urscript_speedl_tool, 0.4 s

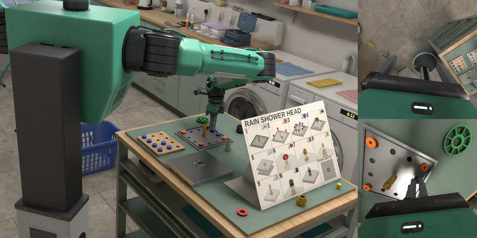R 206 793 1713, 1 100 0, 35 0 94, 9. L -408 431 1855, 0 100 0, 96 0 -27, 110. Base. Camera 837, 3 41 91, 100 -7 0

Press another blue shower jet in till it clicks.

speedl(in_tool([0.001, 0.003, -0.059, 0.00, 0.00, 0.00]), a=5) # right
rq_move(233) # right
speedl(in_tool([0.005, 0.001, 0.002, 0.00, 0.00, 0.00]), a=5) # left
rq_move(0) # left
set_base([0.000, 0.000, 0.002])
